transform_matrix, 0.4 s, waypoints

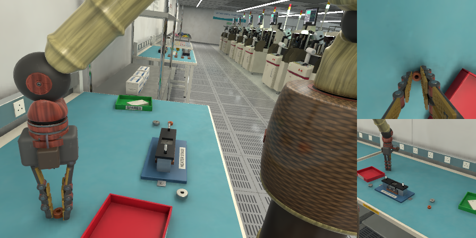R 576 503 872, 0 1 -100, -71 -70 -1, 19. Camera 228 767 1257, 33 -86 -38, -91 -39 11
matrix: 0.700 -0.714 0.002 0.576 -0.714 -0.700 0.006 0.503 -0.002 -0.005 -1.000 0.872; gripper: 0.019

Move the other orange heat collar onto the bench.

matrix: 0.702 -0.713 0.003 0.576 -0.713 -0.702 0.005 0.503 -0.001 -0.005 -1.000 0.872; gripper: 0.032
